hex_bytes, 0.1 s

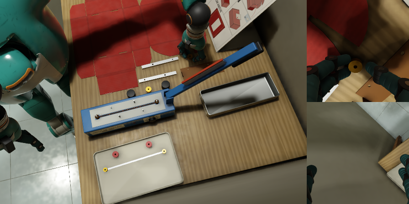R -360 544 50, -23 88 -42, 52 48 71, 126, tips 0 -75 146, 12 74 147, -12 74 147. L 111 813 490, 0 100 -1, 75 -1 -66, 22, tips 0 20 145, 12 -19 146, -12 -18 146. Base. Camera 829, -4 94 34, 100 5 0

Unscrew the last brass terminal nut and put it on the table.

8008008008008008000008008008008008008008008008007F77FF7F3800800800C318008008008007F880C800800800800800800
